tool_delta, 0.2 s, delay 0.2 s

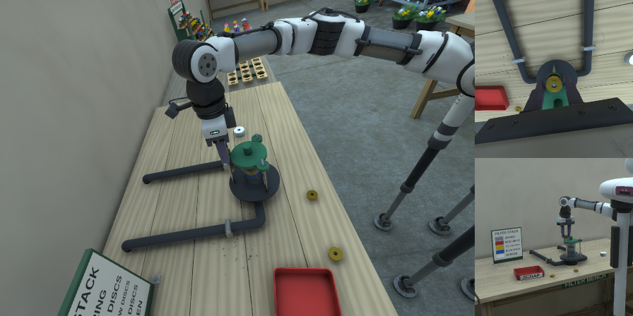R -101 354 382, -1 100 0, -14 0 99, 37. Base. Camera 534, -13 70 70, 98 19 0

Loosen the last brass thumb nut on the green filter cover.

R500500500500500600500 B500500500
